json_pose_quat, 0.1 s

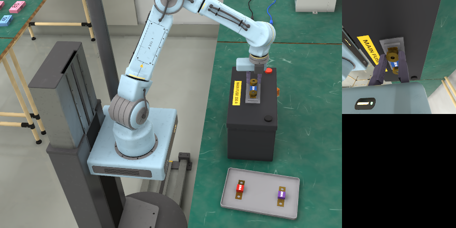R 501 187 229, 0 0 -100, 100 8 0, 27. Base. Camera 491 -1080 1222, -19 72 -67, 98 17 -9
{"arm": {"position": [0.501, 0.187, 0.229], "rotation": [0.001, -0.677, -0.736, 0.001], "gripper": 0.027}, "base": [0.000, 0.000, 0.000]}

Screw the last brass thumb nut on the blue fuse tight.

{"arm": {"position": [0.500, 0.179, 0.228], "rotation": [0.001, -0.844, -0.536, 0.003], "gripper": 0.000}}
